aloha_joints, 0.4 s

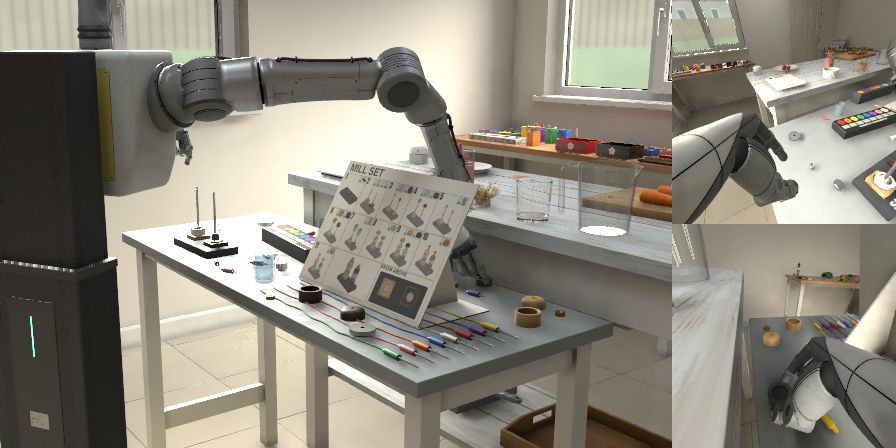R joints 71 78 -120 73 -102 72 3, 442 -715 24, 21 -43 -88, -90 -43 0, 18, tips 15 26 134, 17 74 135, 7 47 69, -11 45 62. L joints 59 60 -50 82 113 -61 -6, 700 257 200, -31 -37 -88, -77 64 0, 18, tips 15 -27 135, 16 -75 136, 7 -47 80, -11 -43 71. Torso joints 723. Base. Camera -1281 -1116 529, 89 39 -22, 40 -92 0
[1.038, 1.056, -0.881, 1.437, 1.971, -1.070, -0.109, 0.17, 0.015, -0.027, 0.135, 0.016, -0.075, 0.136, 0.007, -0.047, 0.080, -0.011, -0.043, 0.071, 1.247, 1.360, -2.097, 1.279, -1.787, 1.252, 0.054, 0.17, 0.015, 0.026, 0.134, 0.017, 0.074, 0.135, 0.007, 0.047, 0.069, -0.011, 0.045, 0.062, 0.723, 0.000, 0.000, 0.000]

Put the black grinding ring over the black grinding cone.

[1.037, 1.055, -0.881, 1.436, 1.970, -1.069, -0.110, 0.17, 0.014, -0.026, 0.135, 0.016, -0.074, 0.136, 0.007, -0.047, 0.080, -0.011, -0.043, 0.071, 1.443, 1.494, -2.132, 1.508, -1.910, 1.327, 0.006, 0.03, 0.016, 0.042, 0.130, 0.019, 0.059, 0.131, 0.007, 0.048, 0.067, -0.011, 0.046, 0.060, 0.724, 0.000, 0.000, 0.000]
